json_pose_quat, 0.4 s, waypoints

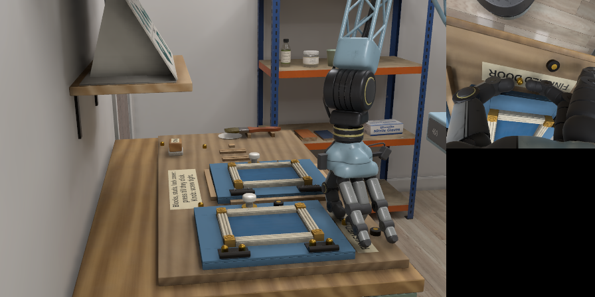R 484 275 28, -1 4 -100, -29 96 4, 20, tips 0 -24 157, 30 120 161, 0 19 158, -30 124 158. Base. Camera 743 1292 507, 0 -95 -30, -100 1 -1
{"arm": {"position": [0.484, 0.275, 0.028], "rotation": [0.004, 0.148, -0.989, -0.022], "gripper": 0.020, "thumb": [0.000, -0.024, 0.157], "index": [0.030, 0.120, 0.161], "middle": [0.000, 0.019, 0.158], "ring": [-0.030, 0.124, 0.158]}, "base": [0.000, 0.000, 0.000]}

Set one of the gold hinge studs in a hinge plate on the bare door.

{"arm": {"position": [0.484, 0.275, 0.021], "rotation": [0.003, 0.148, -0.989, -0.022], "gripper": 0.017, "thumb": [0.000, -0.022, 0.157], "index": [0.030, 0.124, 0.157], "middle": [0.000, 0.016, 0.158], "ring": [-0.030, 0.125, 0.157]}}
